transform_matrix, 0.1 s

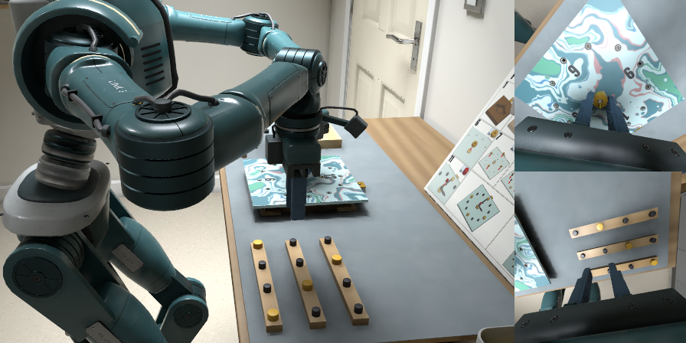R 348 -260 121, 1 0 -100, 1 -100 0, 31. L 405 5 61, 0 1 -100, 82 58 1, 23. Base. Camera 218 -958 498, 9 91 -41, 99 -10 0
right matrix: 1.000 0.012 0.007 0.348 0.012 -1.000 0.002 -0.260 0.007 -0.002 -1.000 0.121; gripper: 0.031
left matrix: -0.579 0.815 0.005 0.405 0.815 0.579 0.010 0.005 0.005 0.010 -1.000 0.061; gripper: 0.023
base: 0.000 0.000 0.000

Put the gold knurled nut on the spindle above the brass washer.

left matrix: -0.197 0.980 0.001 0.405 0.980 0.197 0.012 0.004 0.011 0.003 -1.000 0.059; gripper: 0.013
